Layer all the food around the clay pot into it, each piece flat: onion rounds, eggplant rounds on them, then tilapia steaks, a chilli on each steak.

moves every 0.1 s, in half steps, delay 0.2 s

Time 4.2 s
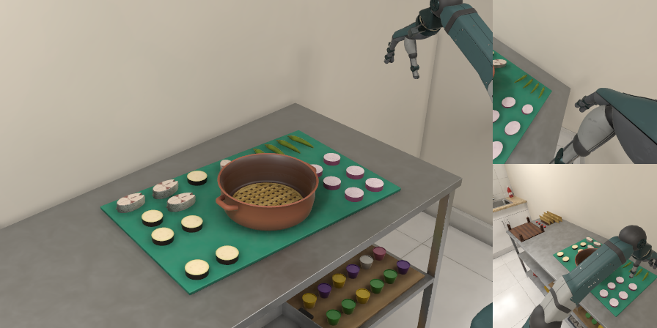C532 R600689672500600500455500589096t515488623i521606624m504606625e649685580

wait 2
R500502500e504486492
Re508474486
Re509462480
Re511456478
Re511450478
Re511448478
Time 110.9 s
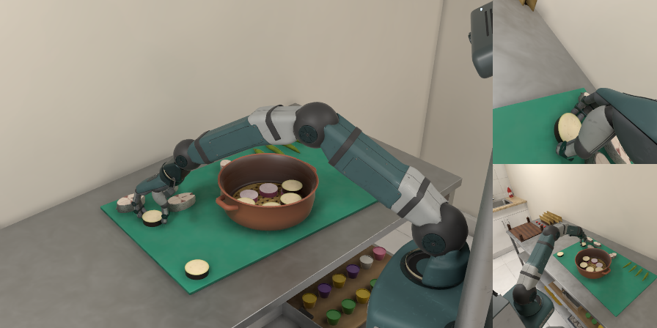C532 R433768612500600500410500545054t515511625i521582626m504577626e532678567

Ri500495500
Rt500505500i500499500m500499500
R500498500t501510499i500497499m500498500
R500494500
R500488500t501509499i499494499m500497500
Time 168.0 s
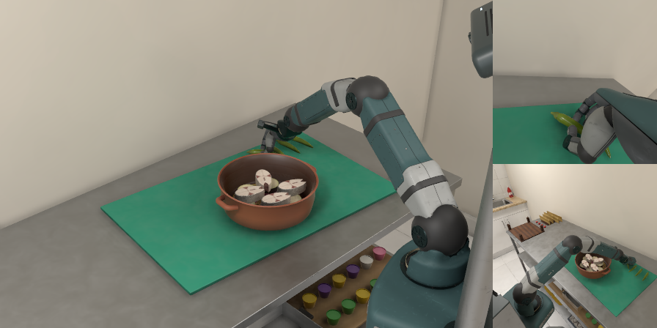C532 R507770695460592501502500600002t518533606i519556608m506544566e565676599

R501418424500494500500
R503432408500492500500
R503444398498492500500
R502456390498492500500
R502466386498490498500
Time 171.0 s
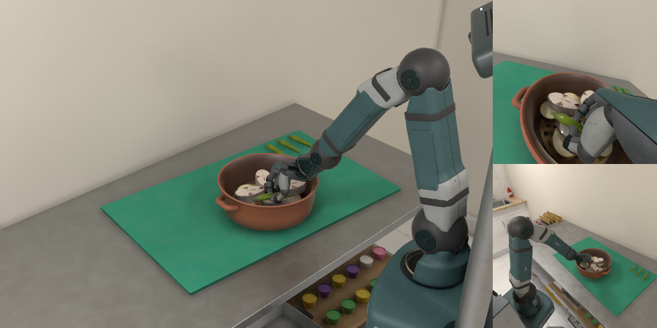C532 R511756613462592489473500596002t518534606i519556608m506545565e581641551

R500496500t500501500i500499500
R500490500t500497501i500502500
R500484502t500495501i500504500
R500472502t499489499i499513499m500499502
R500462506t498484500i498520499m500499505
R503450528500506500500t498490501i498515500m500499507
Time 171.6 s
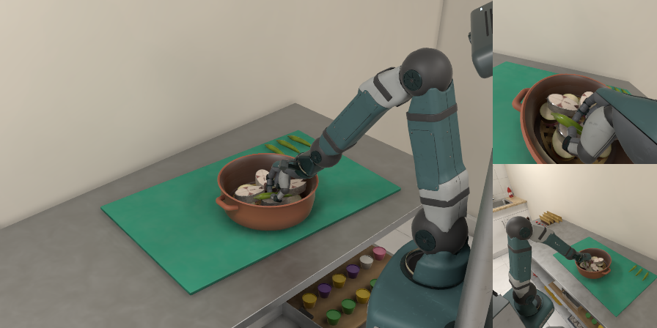C532 R511754613462592489473500596005t518532607i519557608m506545565e582640550

R506446556500510500500t499494500m500500506
R507456584500514500500t500499499i499502500m500500504
R507474602500514498500
R510490612502514498500m500500501
R512498614502512496500m500500501
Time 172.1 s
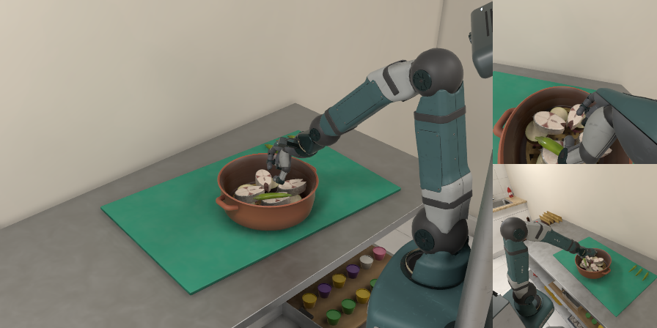C532 R511742623461592491479500598029t516517607i516577608m506544573e585640548

R512502614502510496500
R512508614502508494500
R512514614502506494500
R512516614502506494500
R512520612502506494500
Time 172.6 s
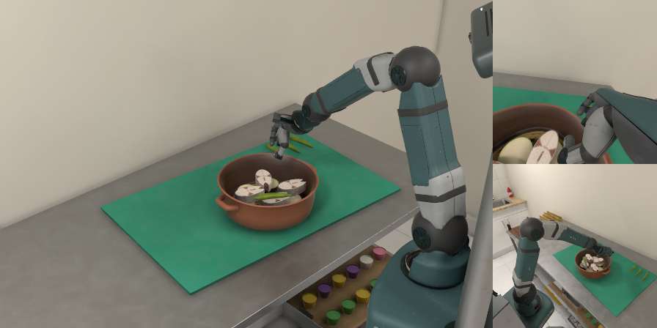C532 R513742651464593495488500599029t516517607i516577608m506544574e578645563

R512526610502504496500
R512532608502506496500
R511538606502506498500
R509546602502506498500
R509556596502506498500
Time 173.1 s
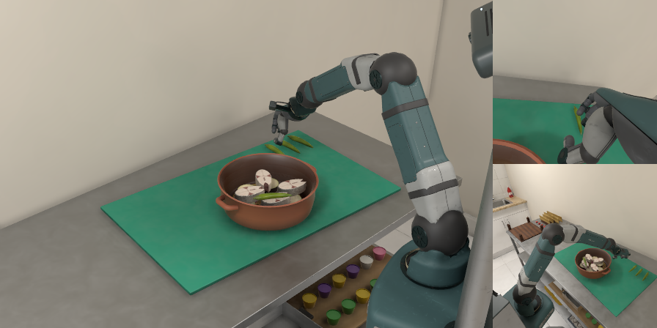C532 R515747676468595497492501600029t516517607i516577608m506544574e573656583

R509566580502506500500
R508570560
R505560534
R502542512
R500522502
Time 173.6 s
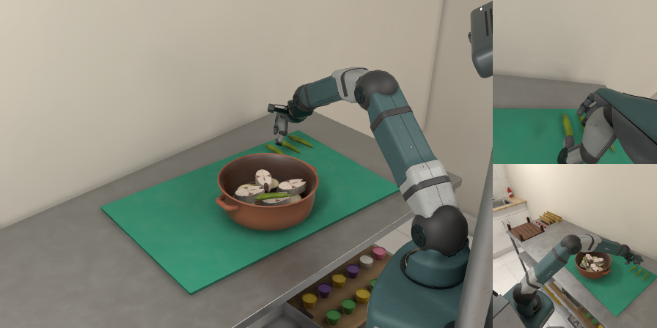C532 R518762701470595499498501600029t516517607i516577608m506544574e569674599

R500512500
R500506500
hold
hold
hold
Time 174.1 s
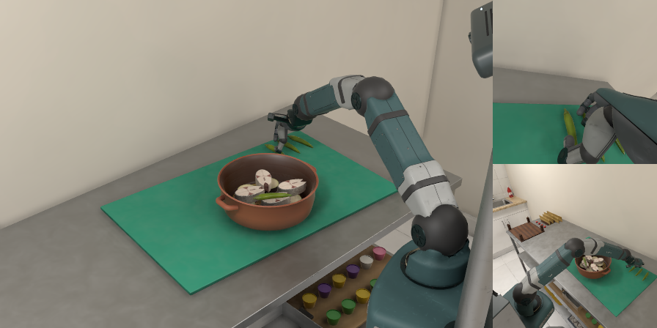C532 R518768702470595499498500600029t516517607i516577608m506544574e568678602

hold
R500510500
R500518502
R500522502
R500518500
R500514498
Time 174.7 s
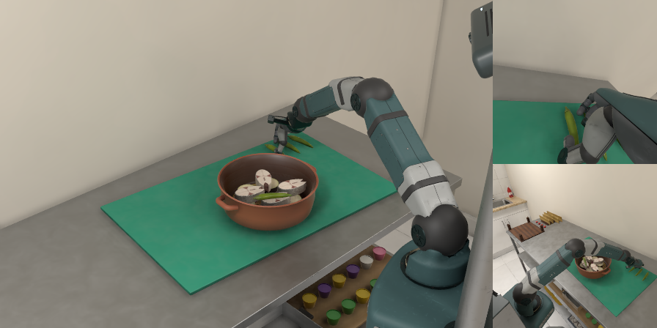C532 R518771703470595500498500600029t516517607i516577608m506544574e568679602

R500510500
hold
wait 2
Rt501505500i501495500
hold
Ri500495500
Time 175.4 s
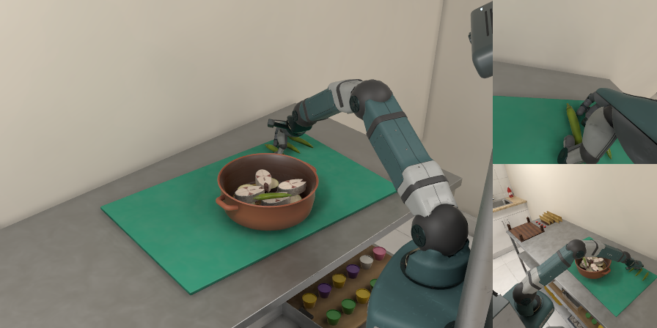C532 R518773703470595500498500600029t516517607i516577608m506544574e568681603

Rt500502500i500495500
Rt500502500i501495500
Rt499500500i501495500
Rt499496500i500495500
Ri500495500
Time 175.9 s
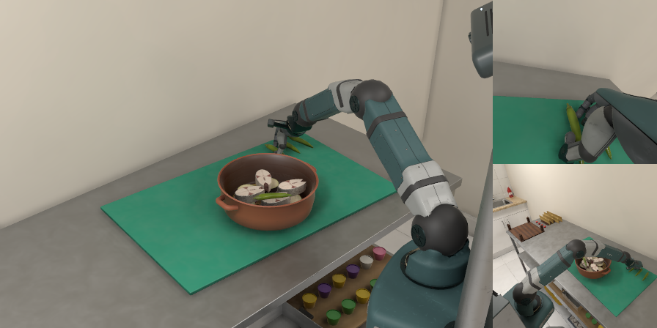C532 R518773703470595500498500600019t517523607i517569608m506544574e568681603

Rt500497500i501495500
Ri501495500
Ri500495500
Ri500495500
Ri500495500
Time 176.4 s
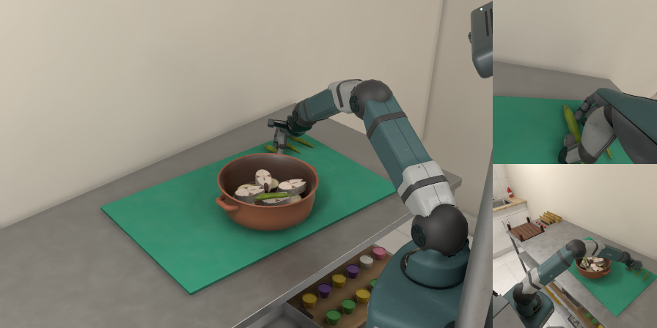C532 R518773703470595500498500600019t516519607i518561608m506544574e568681603

Ri501495500
Ri501495500
Rt500501500i500499500
Rt500504499i500498498m500500499
Rt501505500i500497500m499500500
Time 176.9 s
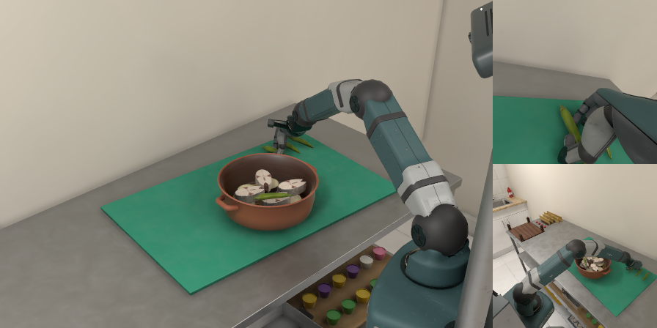C532 R518773703470595500498500600015t516519607i519554608m506544574e568681603

Rt501505500
Ri500500501m500500501
Rt500501499i501498498m501500500
Rt500502499i501496497m500500497
Rt500503499i501495497
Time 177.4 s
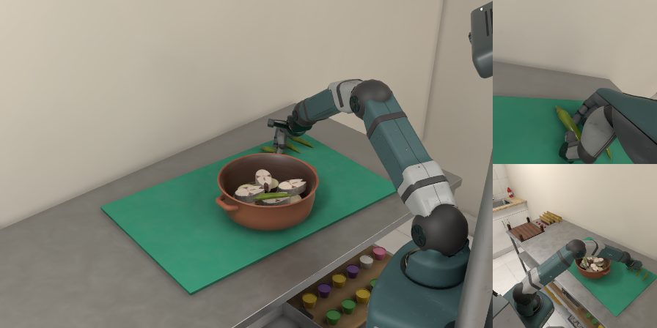C532 R518773703470595500498500600009t517524607i519552609m506543574e568681603

Ri500497499m500500497
Rt500503499i500497499m500500497
Rm500500497
Rt500503499i501496498m500500497
R500498500m500500497
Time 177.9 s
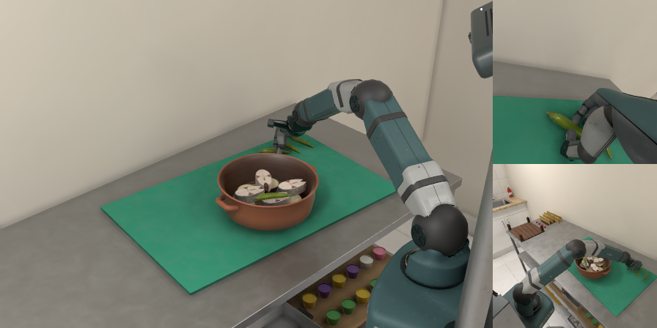C532 R518773703470595500498500600005t517527606i519550607m506544570e568681603

R500492500m500500497
R500480498
R500466496
R501448480
R505432456
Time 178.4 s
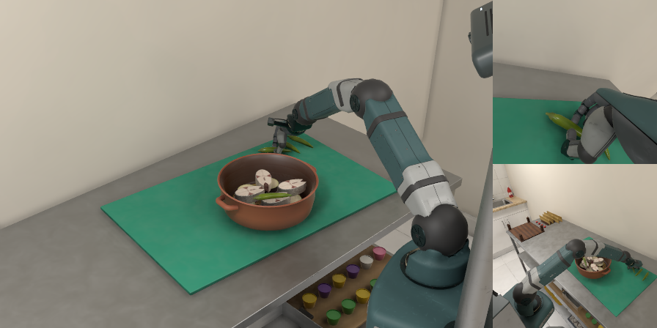C532 R518771703470595500498500600004t517528606i520550608m506544566e568680603

R506424432500496500500
R507428414
R507436404498494500500
R507444396498494500500
R506452392498492500500
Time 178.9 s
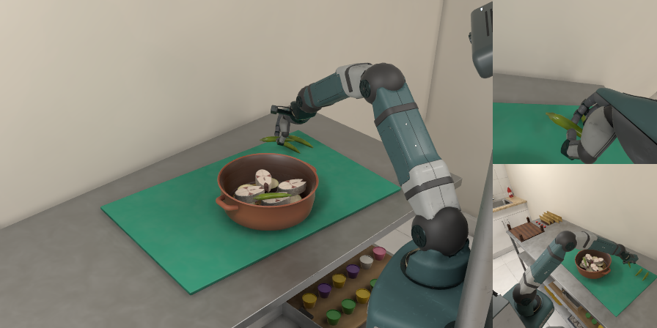C532 R519755690469595500496499600004t517528606i520550608m506544565e571664591

R506462390498492498500
R508470388498490498500
R506476386498490500500
R506486384498490500500
R506498384498490500500
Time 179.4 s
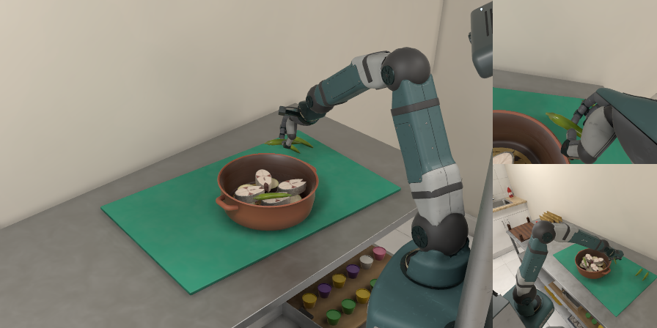C532 R521745666470595498491499600004t517528606i520550608m506544565e578648570

R506512394498490500500
R503522412498490500500
R500524438498492498500
R499520460
R499514478500498500500
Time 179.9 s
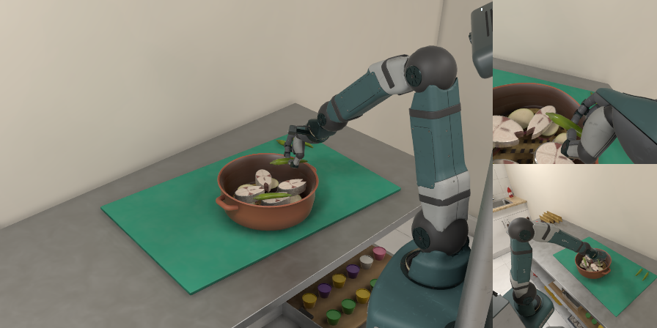C532 R524744636470595495482499598004t517528606i520550608m506544565e585641553

R500506492500498500500
R498502498
hold
hold
R500516500
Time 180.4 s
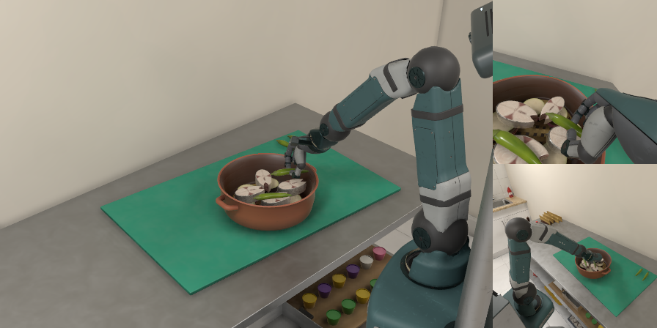C532 R524747631470595494479500598004t517528606i520550608m506544565e585640552

R500534500
R500540500
R500532500
R500522500
R500514500
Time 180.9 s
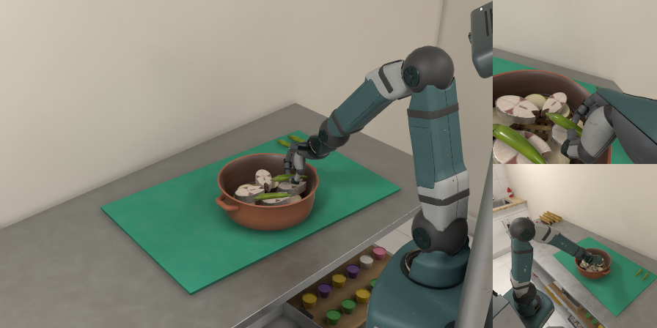C532 R523753631471595494479500598004t517528606i520550608m506544565e583641555

hold
hold
hold
Rt501501500i500498499
R500496500t500500499i500499500
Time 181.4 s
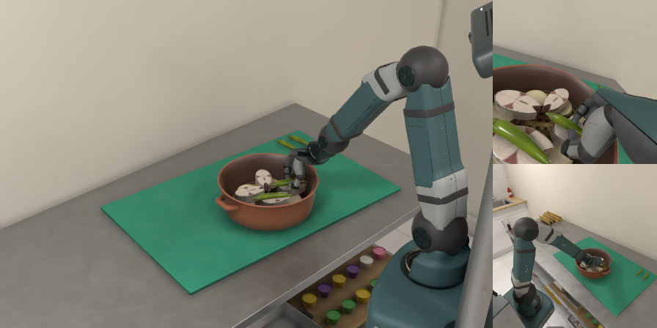C532 R523756631470595494479500598004t517528606i520550608m506544565e582642557

R500490500t500498500i500502500
R500482500t499495501i500504500
R500468502t499490501i499517500m500500502
R500454508500502500500t497485508i497525500m500500505
R503452540500506500500t498490504m500500506
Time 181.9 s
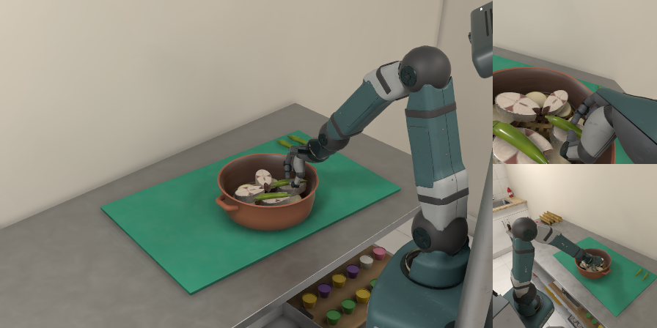C532 R523753631470595494479500598010t516524607i520554608m506544565e583642556

R505458578500510500500t500498498i498511499m500500506
R506476608500512498500t501503495
R506492618502510496500i499501500
R508504620502506494500m500500501
R510510620502504492500m500500501
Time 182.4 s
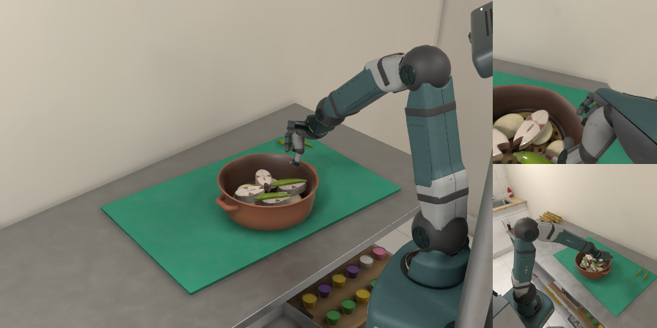C532 R524744647471596495486500599030t516516608i517577607m506543573e583642558

R510516620504502492500
R510522618504500492500
R508528618504498492500
R508532618502500492500
R510538616502502494500
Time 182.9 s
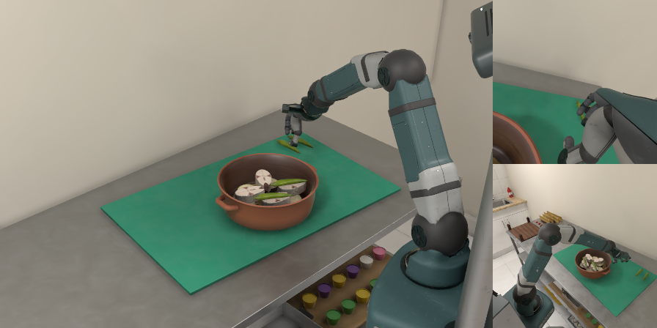C532 R526747674477597497488500599029t516516607i516577608m506543574e577652578

R510546610
R507558600502504498500
R507566586502504500500
R506564556
R503552528
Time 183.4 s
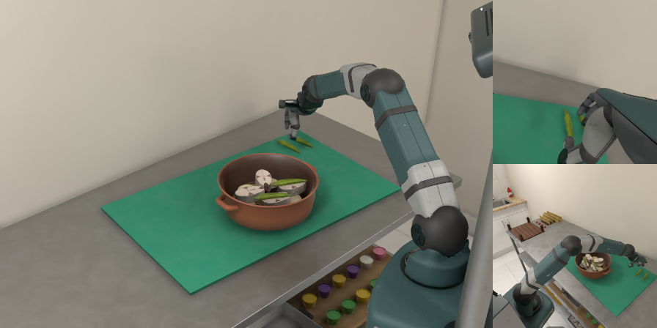C532 R527759704482598497489501599029t516516607i516577608m506543574e573672599

R500532508
R502516502
R502506500
hold
hold
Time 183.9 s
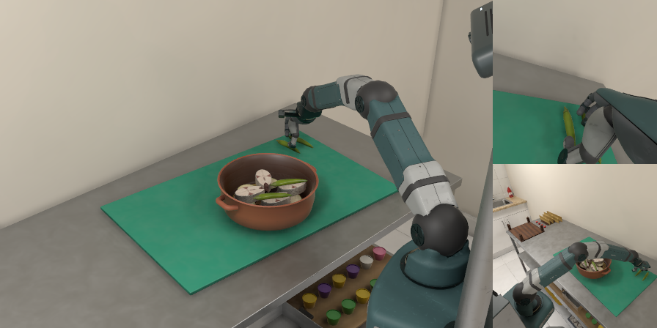C532 R528768710482598498490500600029t516516607i516577608m506543574e571683606

R500500500500500500500
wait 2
R498510500
R498520502
R498522502
R498518500
R500514498
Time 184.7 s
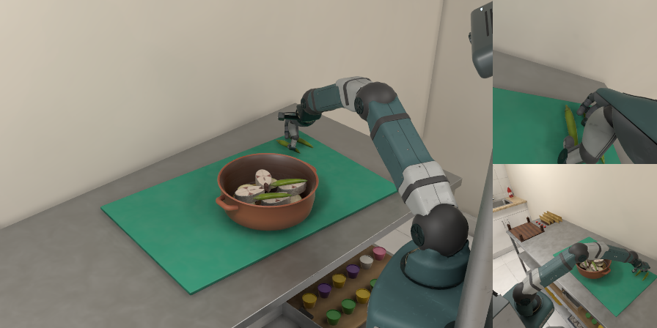C532 R528771710481598498490500600029t516516607i516577608m506543574e571684606

R500510500
hold
hold
R500502500t501506499i501495500
hold
Ri501495500
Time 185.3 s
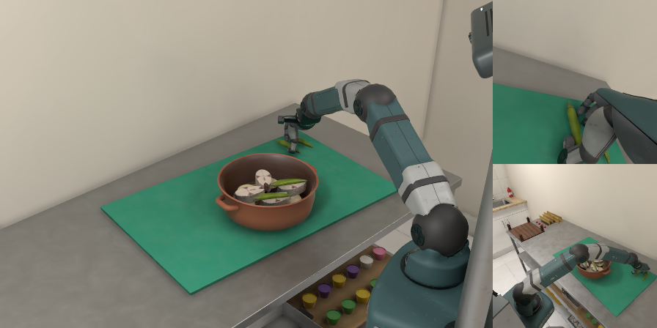C532 R528773710481598498490500600029t516516607i516577608m506543574e571685607

Rt500503500i500495500
Ri500495500
Ri500495500
Rt500496500i501495500
Ri501495500
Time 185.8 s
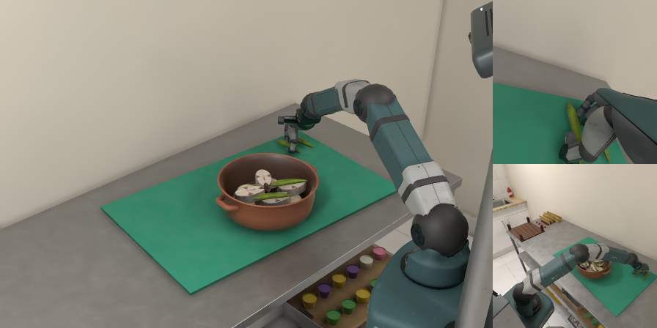C532 R528773710481598498490500600019t517523606i517569608m506543574e571685607

Ri501495500
Ri501495500
Ri500495500
Ri500495500
Ri500495500
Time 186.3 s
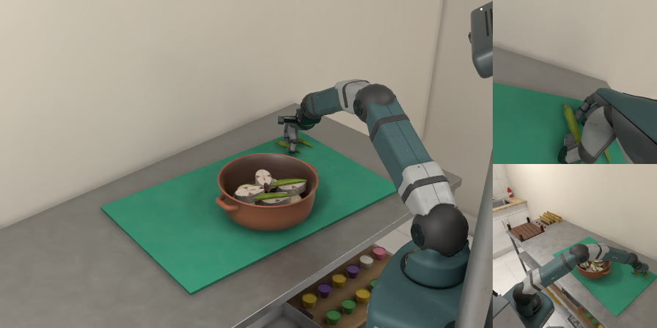C532 R528774710481598498490500600019t516519606i518562608m506543574e571685607

Ri501495500
Ri501495500
hold
Rt500503500i500498499m500500499
Rt500505499i500497498m500500497
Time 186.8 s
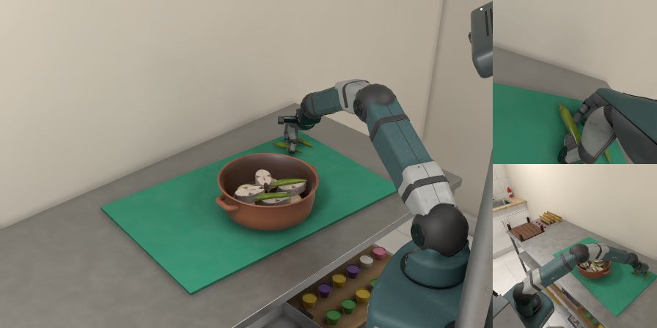C532 R528774710481598498490500600015t517519606i519554608m506543574e571685607

Rt500505499
Rt500504499m500500497
Rt500503500i500497499m500500497
Rm500500497
Rt501502500m500500497
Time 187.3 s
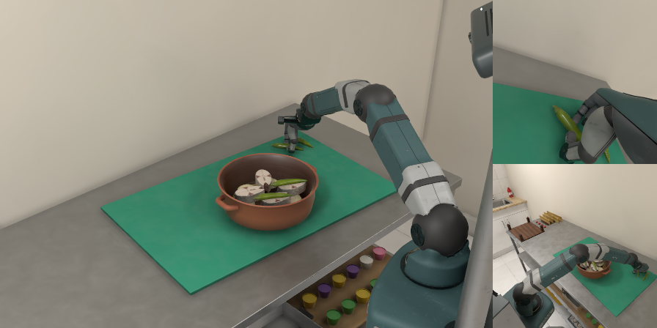C532 R528773710481598498490500600008t516524606i519551607m506543571e571685607

Rt501503499i501497499m500500497
Rm500500497
hold
Ri500496498m500501498
hold
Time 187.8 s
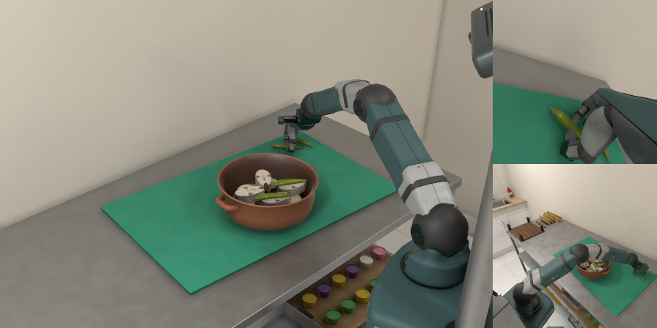C532 R528773710481598498490500600006t517527606i520550607m507544566e571685607

hold
R500494500
R500488500
R498476498
R496464492
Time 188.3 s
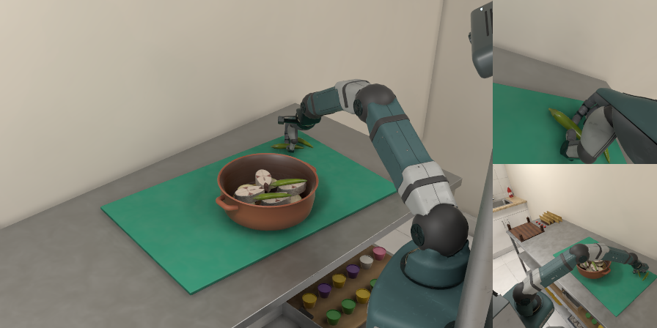C532 R528773710481598498490500600006t517527606i520550607m507545564e571685607

R489448472500498500500
R480434449500494500500
R472432427500492500500
R465438415500490500500
R461448407498488500500
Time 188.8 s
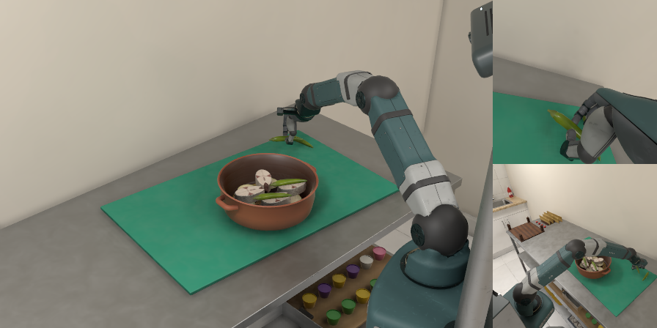C532 R526763705481598498488500599006t517527606i520549607m507545564e571676602

R461454403498486498500
R459460399498486498500
R457464397498486500500
R455468397500486500500
R455474395500484500500
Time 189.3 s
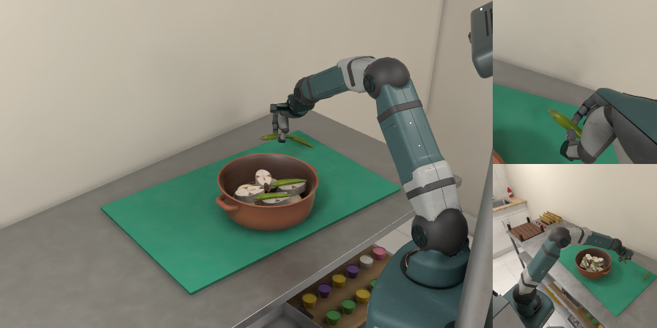C532 R517749682482598496478500598006t517527606i520549607m507545564e571659585

R454478393498482500500
R454482393498482500500
R454488393498482500500
R452496394498480500500
R452504394498480500500
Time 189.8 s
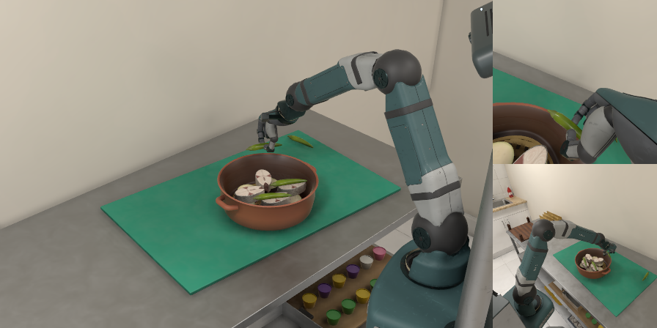C532 R506743655482598494464499593006t517527606i520549607m507545564e573649569

R455512395498480500500
R461518411498482500500
R470522431500486500500
R478520455500490500500
R485514470
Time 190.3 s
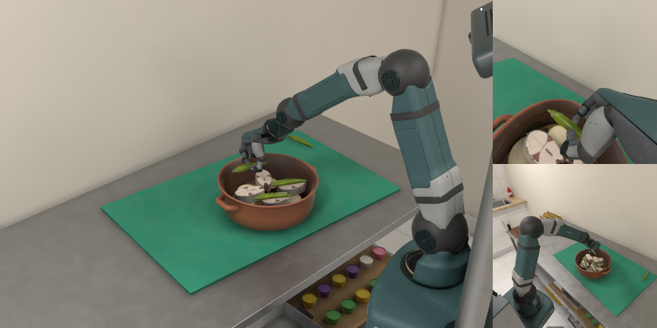C532 R496744630484598491449500586006t517527606i520549607m507545564e573645559

R491506484498498500500
hold
hold
hold
R500518500
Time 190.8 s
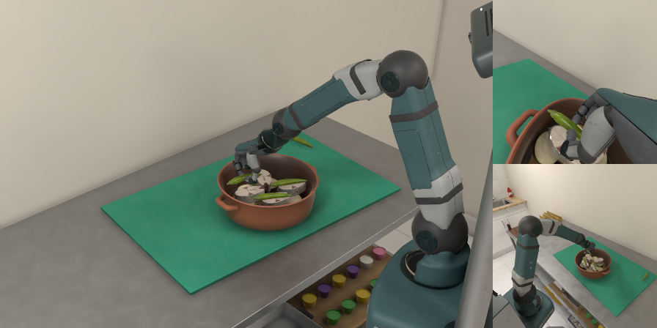C532 R493747623484598490445500584006t517527606i520549607m507545564e572645558

R500534502
R500540502
R498532502
R500522500
R500514500
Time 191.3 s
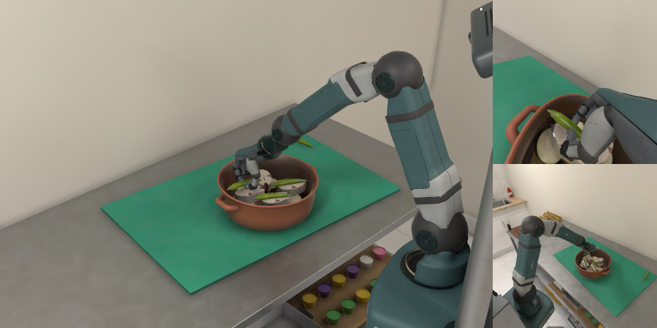C532 R493753623484598490445500584006t517527606i520549607m507545564e570646560

hold
hold
hold
R500498500i500499500
R500494500t500500499i500499500
